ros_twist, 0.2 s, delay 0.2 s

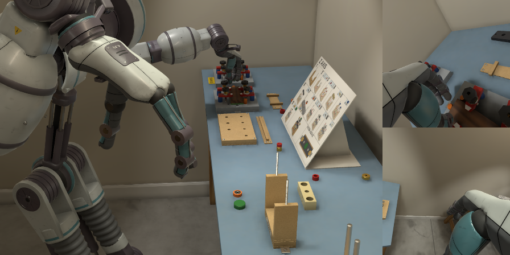R 471 -601 1351, 1 1 -100, 96 -26 1, 119, tips 21 -14 152, 30 130 154, 6 130 155. L 246 960 890, -1 -1 -100, -20 -98 1, 27, tips 19 -39 151, 33 -86 154, 9 -87 154. Base. Camera 742 -1220 1696, -28 86 -42, 96 29 -3

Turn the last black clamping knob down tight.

right_twist: {linear: {x: 0.000, y: 0.000, z: 0.000}, angular: {x: 0.00, y: 0.00, z: 0.00}}
right_gripper: {position: 0.119}
right_thumb: {thumb_x: 0.000, thumb_y: 0.000, thumb_z: 0.000}
right_index: {index_x: 0.000, index_y: 0.000, index_z: 0.000}
right_middle: {middle_x: 0.000, middle_y: 0.000, middle_z: 0.000}
left_twist: {linear: {x: -0.084, y: 0.001, z: -0.004}, angular: {x: 0.00, y: 0.00, z: 0.00}}
left_gripper: {position: 0.038}
left_thumb: {thumb_x: -0.005, thumb_y: 0.020, thumb_z: 0.002}
left_index: {index_x: 0.000, index_y: 0.000, index_z: 0.000}
left_middle: {middle_x: 0.000, middle_y: 0.000, middle_z: 0.000}
cmd_vel: {linear: {x: 0.000, y: 0.000}, angular: {z: 0.00}}
